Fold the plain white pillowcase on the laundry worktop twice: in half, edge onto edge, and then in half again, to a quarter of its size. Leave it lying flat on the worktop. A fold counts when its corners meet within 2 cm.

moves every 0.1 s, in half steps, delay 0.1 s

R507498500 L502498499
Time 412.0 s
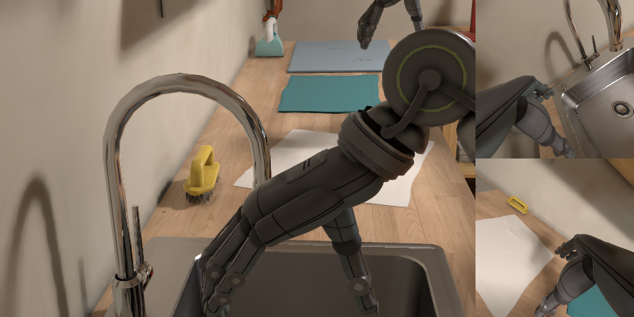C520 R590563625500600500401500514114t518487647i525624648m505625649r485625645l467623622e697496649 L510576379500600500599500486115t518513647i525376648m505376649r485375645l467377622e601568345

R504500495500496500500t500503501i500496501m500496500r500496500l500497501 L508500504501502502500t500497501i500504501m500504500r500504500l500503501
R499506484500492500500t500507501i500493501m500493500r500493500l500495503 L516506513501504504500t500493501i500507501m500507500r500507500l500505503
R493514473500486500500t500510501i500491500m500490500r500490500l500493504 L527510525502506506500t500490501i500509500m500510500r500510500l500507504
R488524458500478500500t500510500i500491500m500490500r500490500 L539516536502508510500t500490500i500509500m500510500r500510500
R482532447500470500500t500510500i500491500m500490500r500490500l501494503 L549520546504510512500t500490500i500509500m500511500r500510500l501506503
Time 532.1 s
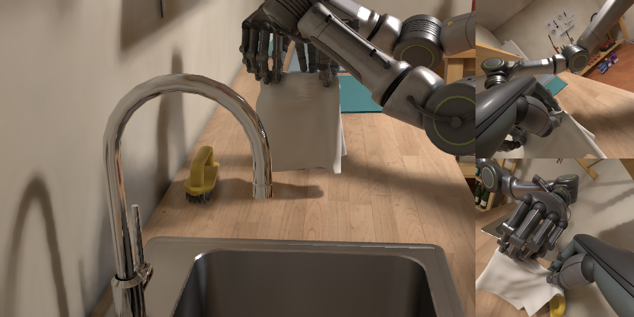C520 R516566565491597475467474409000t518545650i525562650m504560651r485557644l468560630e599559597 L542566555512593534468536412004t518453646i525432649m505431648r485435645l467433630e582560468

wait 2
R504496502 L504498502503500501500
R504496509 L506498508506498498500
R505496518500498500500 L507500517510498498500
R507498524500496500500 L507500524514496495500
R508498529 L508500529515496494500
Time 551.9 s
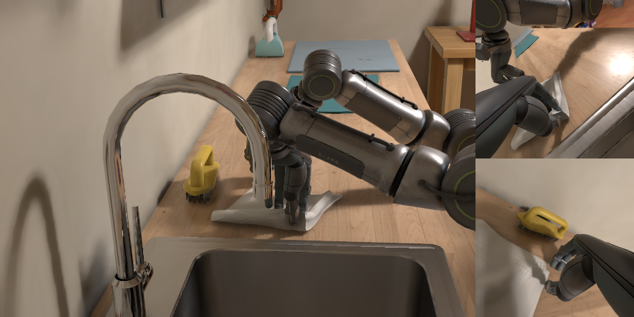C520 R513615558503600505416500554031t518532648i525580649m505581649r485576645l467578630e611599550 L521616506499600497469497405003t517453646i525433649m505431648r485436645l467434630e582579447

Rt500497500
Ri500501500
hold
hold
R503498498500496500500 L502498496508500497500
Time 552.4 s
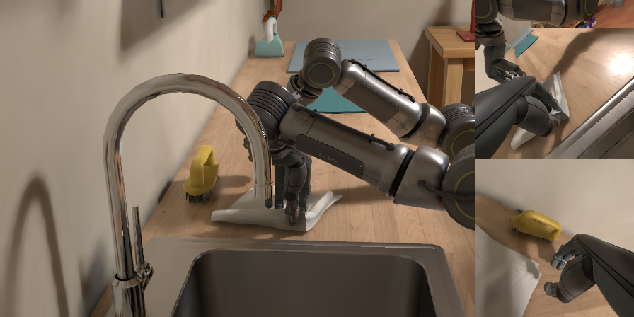C520 R513611561503600505416500554037t518529648i525583649m505583649r485584645l467586630e609597553 L521616506499600497469497405003t517453646i525433649m505431648r485436645l467434630e582579447

R503498498500490500500 L502500496517500496500
R506500498501484497500 L502502492526500492500
R506500498501478497500 L500504490534500489500i500505499m500501500
R508500497499472496500 L499504488538500488500t501503501i500497501m500494501r500492501l499492501
R508500497499468496500 L499504488538500488500t500519502i500483501m500483501r500482501l498484502
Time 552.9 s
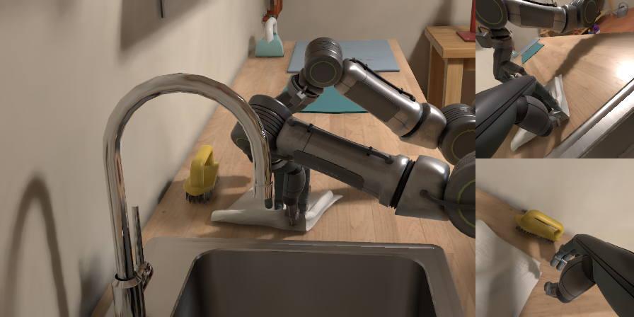C520 R513611561504600506412501547037t518529648i525583649m505583649r485584645l467586630e610598554 L521617506503599510469511406004t517453646i525433649m505431648r485436645l467434630e581580443

R508500497499466496500 L499502491532500490500t500530502i500479501m500481501r500470500l499476501
R506500498499466496500 L500500493524500493500t500526501i500477500m500483500r500478499l501477499
R508500497499466496500 L500498493m500488500r500487499
R508500497499468496500 Ll501492499
R509500499499468496500 L500498490t500506500
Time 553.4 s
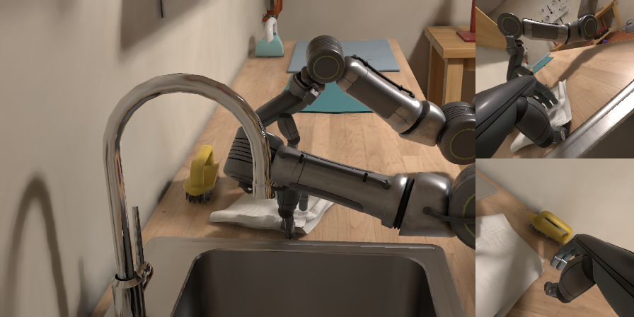C520 R514612560506600507403504526037t518528648i525583649m505583649r485584645l467586630e611598559 L520617506509596528470530409056t518479648i525405650m505406649r485405645l467403630e580581437

R508500497498468497500 L498496490t500508500
R508500497498466497500 L496492488497500499500
R508500497499466496500 L496488488496500501500t500510500
R506500498501466497500 L498484487491498501500t500510500
R507502495499466496500 L500480490490496502500t500507500
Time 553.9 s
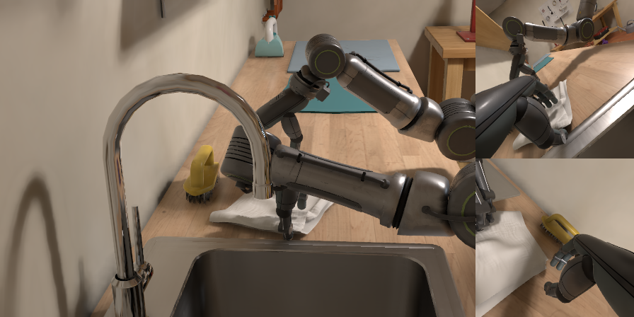C520 R516612560507599508400507504037t518528648i525583649m505583649r485584645l467586630e612598564 L519616504509596528470529409064t518486648i525404650m505404649r485404645l467401630e580580436

R508500497499466496500 L500472493485492506500t500501500
R509500499499468496500 L501466497480490506500t500496501
R509500499499468496500 L503462501477488506500
R508500497498470497500 L504460502476488507500t500496500
R506500498499476498500 L504462502479488505500
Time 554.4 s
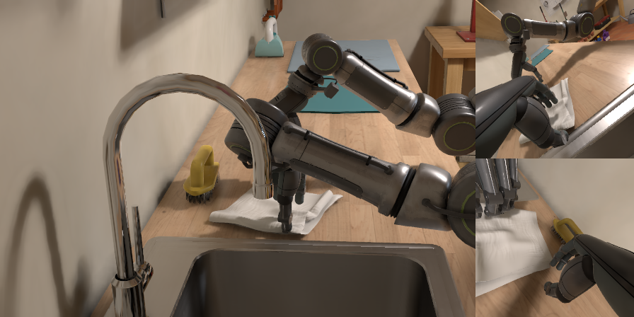C520 R517613560508599509402509482037t518528648i525583649m505583649r485584645l467586630e611597568 L519611503505598517474517405064t518486649i525404650m505404649r485404645l467401630e580581437

R504498499499480498500 L504468502483490504500
R503498498 L504478502490494502500
hold
hold
hold
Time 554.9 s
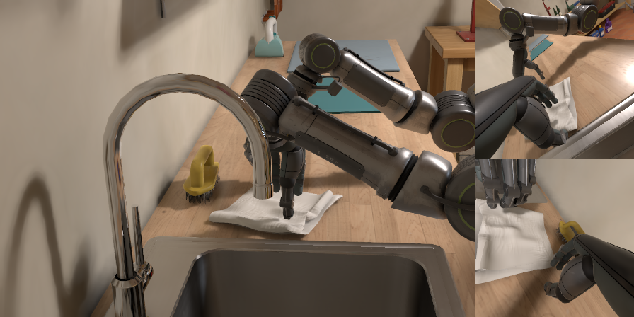C520 R517613560508599510405510471037t518528648i525583649m505583649r485584645l467586630e611595571 L519606503502600508479508403062t518484648i525404650m505404649r485404645l467401630e580580440

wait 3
L502498496
hold
hold
L508500504t500504500i500497500m500496500r500496500l501497500
L512500514498498501500t500507500i500493500m500493500r500492500l501494500
R503500498 L519504528498494501500t500510500i500491500m500490500r500490500l500492499
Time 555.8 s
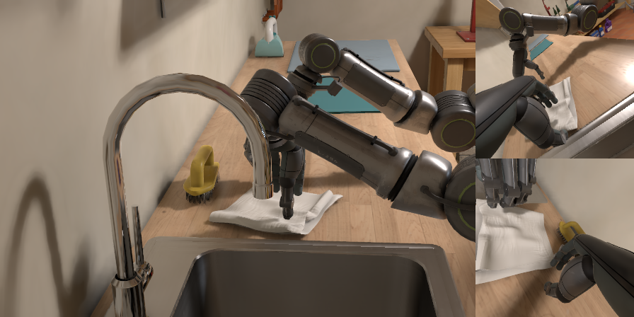C520 R517613560508599510405510471037t518528648i525583649m505583649r485584645l467586630e611595571 L519606503502600508479508403064t518485648i525403650m505403649r485403645l467400630e580580440

R503502498 L523504537498492501500t500511500i500490500m500490500r500490500l500492498
R502504499 L529506546497490499500t500509500i500492500m500492500r500492500l500493498
R502504499 L533508550497490499500t500505500
R502504499 L532510553496490501500
R503504498 L533512555497490502500
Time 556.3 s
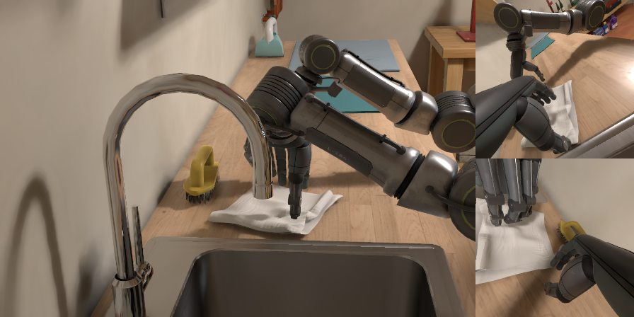C520 R517614560508599510405510471037t518528648i525583649m505583649r485584645l467586630e611596570 L523607510501600506484506401092t518499648i525390650m505390649r485389645l467388628e584583446

R503506498 L531518552497490502500
R503506498 L529526546498490501500l500501500
R502508499 L522534531
R502508499 L513538518l500501501
R502508499 L507534507l501501501
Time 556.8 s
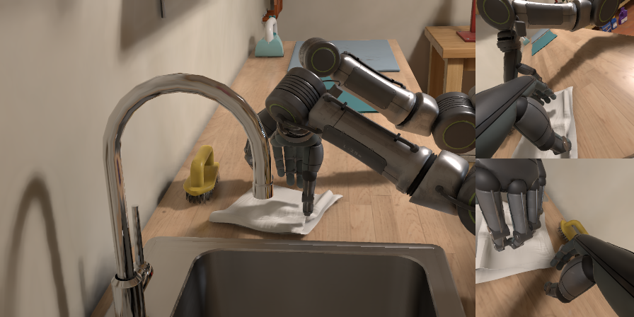C520 R517615560508599510405510471037t518528648i525583649m505583649r485584645l467586630e612596570 L528612520500600504490504401092t518499648i525390650m505389649r485389645l467388627e590586453

L503526501l500501501
R502502496 L503514498l500499500
hold
hold
hold
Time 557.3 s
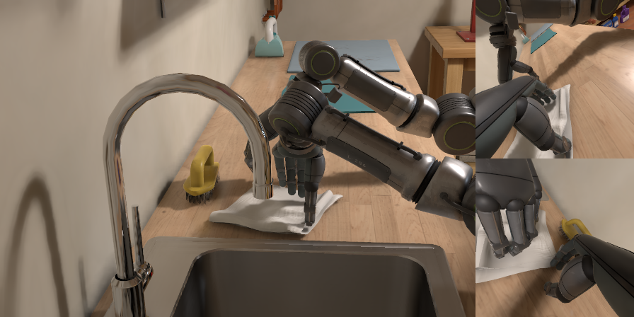C520 R517617560508599510405510471037t518528648i525583649m505583649r485584645l467586630e612597570 L529617521500600504491504400092t518499648i525390650m505389649r485389645l467388628e592588454

R502500499 L503502498
R502504499 L502504499
R502506499 L502506499
L501506497
R503502498 L502506496
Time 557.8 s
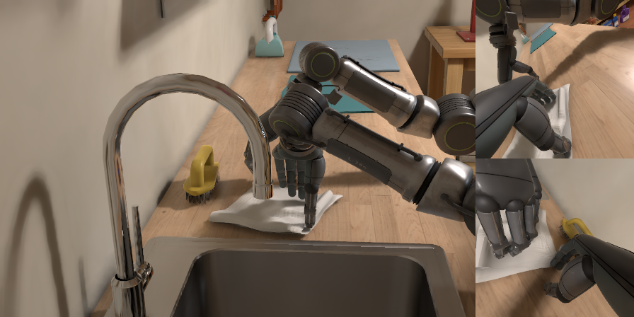C520 R517618560508599510405510471037t518528648i525583649m505583649r485584645l467586630e613597570 L529618521500600504491504400092t518499648i525390650m505389649r485389645l467388628e592588454

R503500498
R503500498 L503502498
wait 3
R502500499 L502500499
hold
L502502496
hold
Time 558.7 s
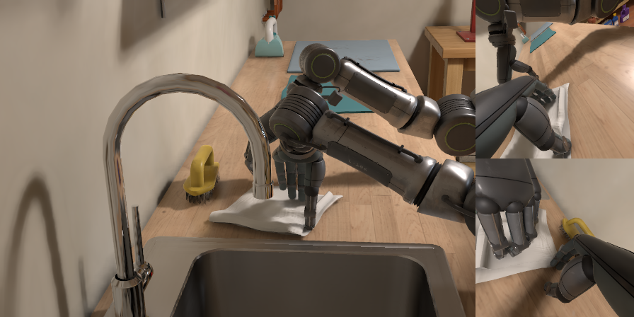C520 R517618560508599509405510471037t518528648i525583649m505583649r485584645l467586630e613597570 L529619521500600504491504400093t518500648i525390650m505389649r485389645l467388628e592589454

R502502499
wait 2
Ri500501501 L502502499500500500500
hold
L503502498500502500500
L503502498500504500500
L505502497500508500500
Ri500502500 L508502497500510500500m500500499
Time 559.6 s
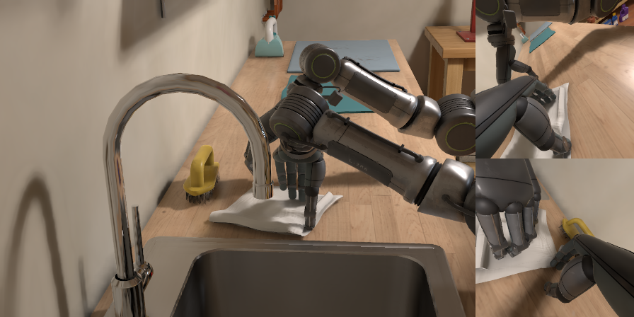C520 R517618560507599509405510471036t518528648i525582650m505583649r485584645l467586630e613597570 L529619521500600504490504401093t518500648i525390650m505389649r485389645l467388628e592588454

L508502497500512500500
L509500496500514500500
L509500496500514500500i500500499m501499500
Ri500502500 L509500496500516500500t499499500m500500501
L509500496500514500500
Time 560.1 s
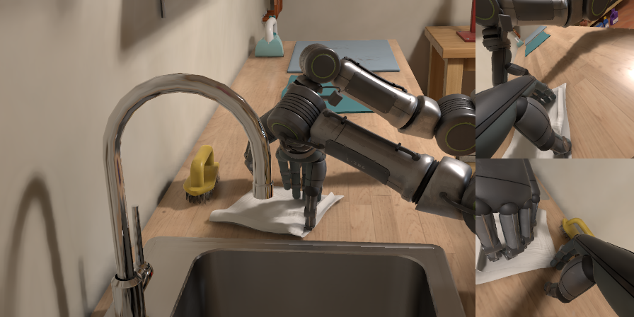C520 R517618560507599509405510471036t518528648i525582649m505583649r485584645l467586630e613597570 L530619521500600503483503402093t518500648i525389649m505389648r485389645l467388628e592587454

L508500497502514499500
L507500495
L505500497499508498500
Ri500503501 Lm501499500
L503502498t500499500
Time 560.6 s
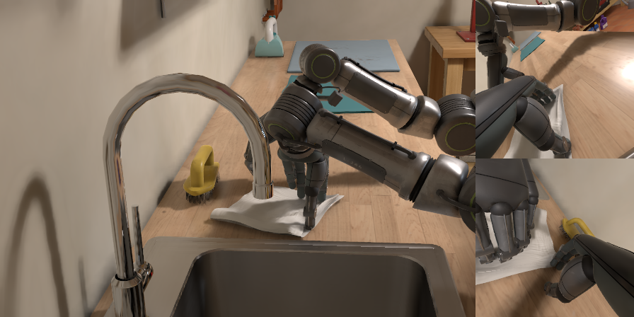C520 R517618560508599509405510471037t518528648i525583649m505583649r485584645l467586630e613597570 L531619520500600504475504403092t518499648i525389649m504390649r485389645l467388628e590586454

L503502498500502500500i500500501
hold
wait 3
Lt500502500i500498500m500497500r500498500l500498499
hold
L503502501t501503500m500497500
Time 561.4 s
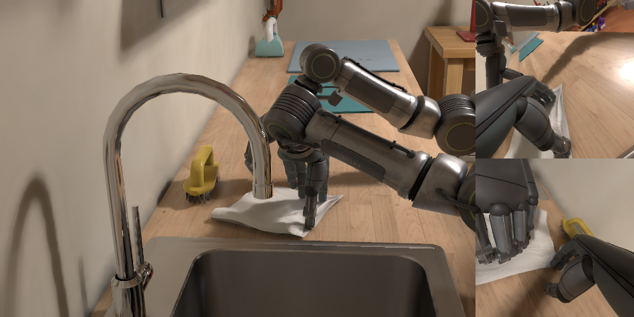C520 R517618560507599509405510471037t518528648i525583649m505583649r485584645l467586630e613597570 L531619520500600503474503404093t518499648i525389650m505389649r485388645l467387627e590586455

L504502502t501505500i501497500m500496500r500497499l500498499
L505502504r500498500
L505502504t500506499i501495499m500494500r500497500l500498499
L502502503t500505499i500495499m500494500
L502502503502500499500t500505499
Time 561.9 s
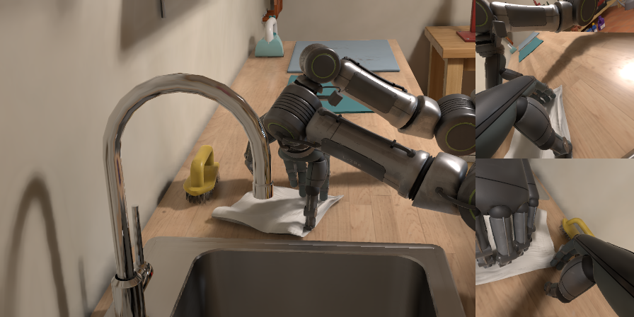C520 R517618560507599509405510471037t518528648i525583649m505583649r485584645l467586630e613597570 L531619521500600503474503404101t518504648i525385649m505385649r485384645l467384626e590585455

L503502501t500503500m500496500
hold
Lt500501500i500501500
Li500502500m500499500
Lt500496501i500503501m500501500r500502500l500502501
Lt500491501i500505501m500503500r500504500l500503502
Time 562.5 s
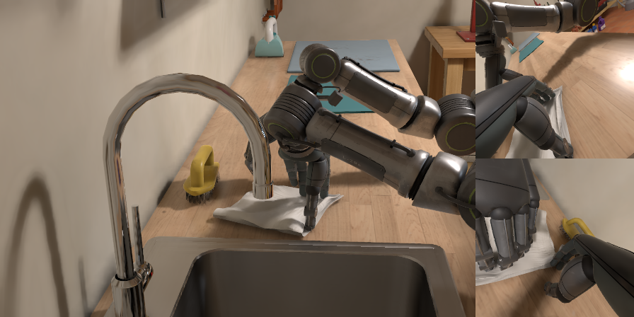C520 R517618560507599509405510471037t518528648i525583649m505583649r485584645l467586630e613597570 L532619522501600504474504404108t518507648i525382649m505381649r485384645l467383626e590585455

R502500499 Lt500488502i500506501m500503500
R502496499 Lr500503500
R502494499 Lt500494500m500502500r500503500l500502501
R503488501 Lt500498500
R506482505 Lt500500499
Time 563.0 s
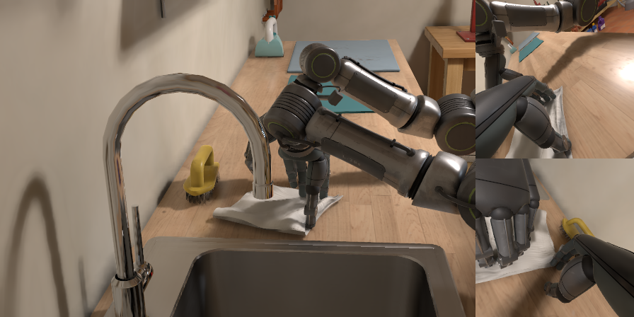C520 R517618560508599509405510471037t518528648i525584650m505583649r485584645l467586630e613597570 L531619522501600503474503404096t518499649i525387650m505384649r485389645l467388628e590585455

R510472510i500501500 Lr500502500l500501500
R515466519i500498500
R518462526 Lm500502500r500502500l500501500
R522466531
R521472530 Ll500501501
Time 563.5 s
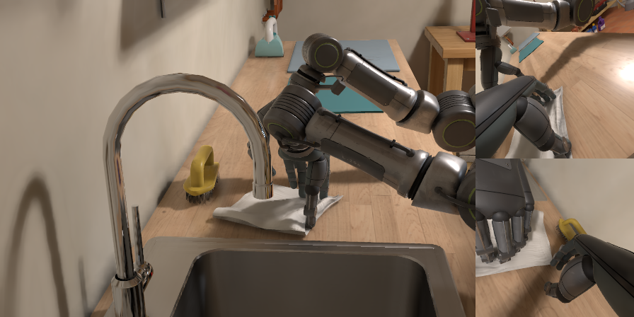C520 R519613563508599510405510471037t518528648i525583650m505583649r485584645l467586630e613596573 L532619522501600504474504404096t518500648i525388650m505385649r485392645l467390628e590585455

R515482519 Lr500501500
hold
hold
Lt500499500
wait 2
L502500496
L502498496
L502494496
L503490498
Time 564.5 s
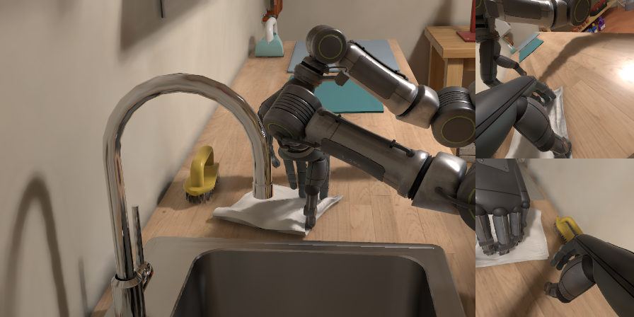C520 R521610567508599510405510471037t518528648i525583650m505583649r485584645l467586630e614595577 L532619522501600504474504404096t518500648i525388650m505386649r485393645l467391629e590585455

L503482498m500501500
L502474499
L502464499i500501499m500501500r500501500
L502454496t500502500i500499499r500494500l500494498
L502438489t500505500i500495499m500497500r500490500l500492497
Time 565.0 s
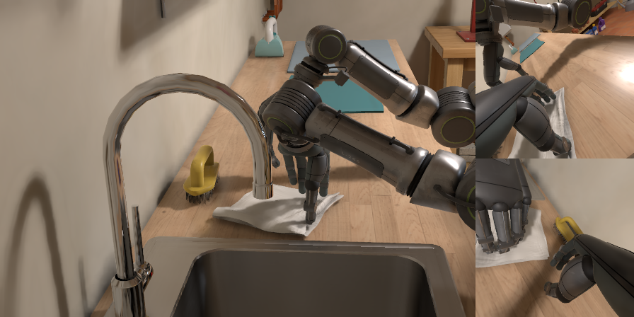C520 R521610567508599510405510471037t518528648i525583650m505583649r485584645l467586630e614595577 L531616522501600504474504404095t518500648i525389650m505387649r485393645l467391629e590585455

L501438484i500495500
L503454486
L503476491
L504490495
hold
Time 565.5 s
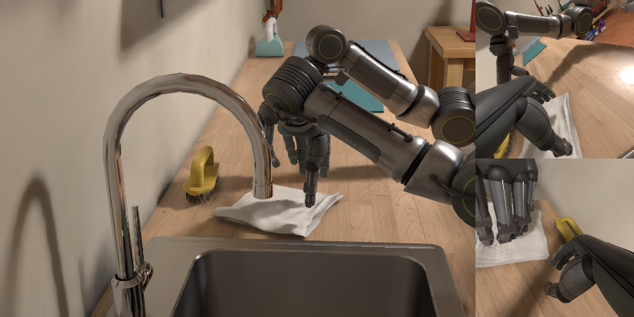C520 R521610567508599510405510471037t518528648i525583650m505583649r485584645l467586630e614595577 L531607520501600504474504404104t518505648i525384649m505384649r485383645l467383626e588583454

hold
R506492508498500501500t500498500i500502499m500502500r500503500l500502500 L503492483500498500500t500501500i500499500m500498500r500499500l500499499
R510486518498498504500t500494500i500506499m500506500r500506500l500506500 L503488469503494501500t500503500i500497500m500496500r500497500l500497499
R514480534496498505500t500491500i500509500m500509501r500509500l500509500 L502480447504490499500
R517474546495498506500t500489500i500510500m500510500r500510500l501509500 L504474432504486499500l500499500
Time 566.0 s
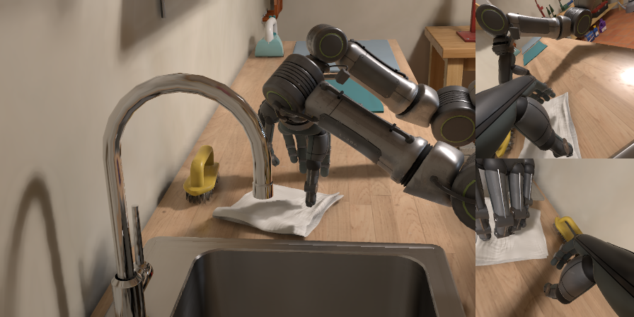C520 R522610568507599509405509471045t518525648i525587649m505587649r485588645l467591630e614595579 L531606518501600504475504403108t517507648i525381649m505381649r485381645l467381624e588583453

R520468557493498507500t500489500i500510500m500511500r500510500l501509500 L504466417504484499500
R523466565493498507500t500490500i500510500m500510500r500510500l501506500 L504464407506482498500
R525464568492496510500 L503462403506480498500
R526464569492496510500l500503500 L504462400506480498500l500499500
R526462569492496510500l500503500 L502460401506480498500
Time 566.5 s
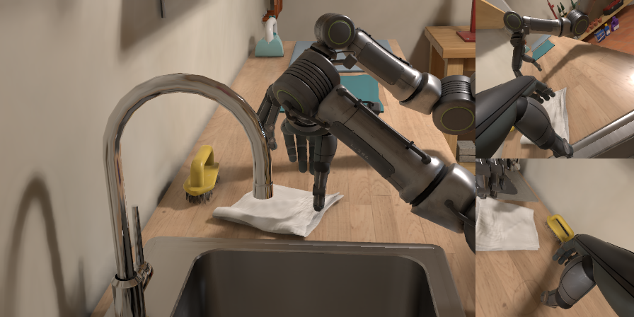C520 R525604580501600505405503468074t518510648i525602649m505602649r485603645l468602630e619593592 L532600502500600508487508401110t518508648i525381649m505380649r485380645l467381625e588589442

R526462569491498508500l499503500 L502462401506482498500
R524464566491498508500 L503462406506482498500
R523466562493498507500 L503466410506484498500
R519470552495498506500 L504470424504486499500
R516476540495498506500 L502476440503488498500
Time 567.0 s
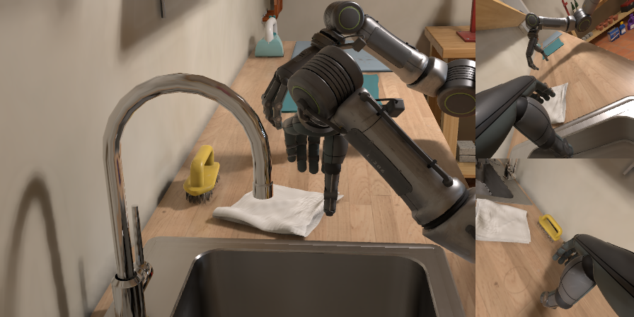C520 R529597593496600499406496467075t518509648i525602649m505602649r485603645l467606630e627588607 L532592484499599513499513401110t518508648i525381649m505380649r485380645l467382625e587593425

R510486525 L503486462502492499500
R506492513 L502492479
hold
hold
hold
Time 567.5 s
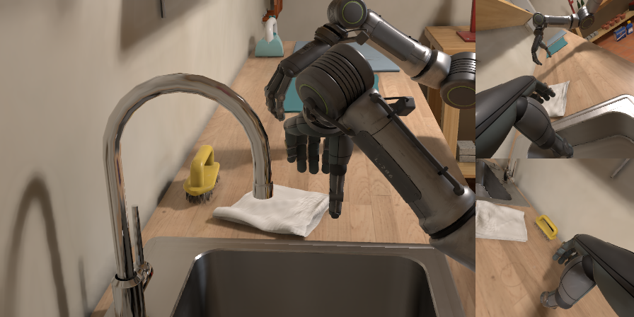C520 R531595597493600497406493466075t518509648i525602649m505602649r485603645l467606630e631585614 L532590478499599514503514401110t518508648i525381649m505380649r485380645l467382625e587593417

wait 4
R502496496
hold
hold
R495502486t500504500i500496500m500497500r500497500l500498500
R489506474503502501500t500507500i500493500m500493500r500493500l500495500
R479512456503504501500t500510500i500490500m500490500r500490500l500492499
R472516442504504499500t500511500i500490500m500489500r500489500l500491499
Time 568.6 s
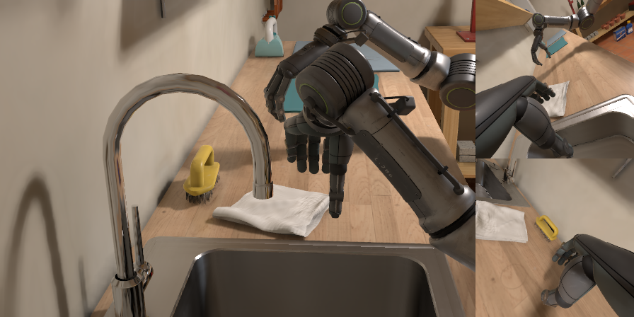C520 R530596595493600497406493466065t518514648i525597649m505597649r485598645l467601630e630586612 L532590478499599514503514401110t518508648i525381649m505380649r485380645l467382625e587593417

R465518429504506499500t500510500i500490500m500489500r500490500l500491500
R463522421504506499500t500509500i500489500m500490500r500490500l500491500
R459522416506506501500t500509500i500489500m500490500r500490500l500490500
R459524416506506501500t500510500i500493500m500495500l500489500
R459524416506506501500t500508500i500495500m500495500r500494500l500495500
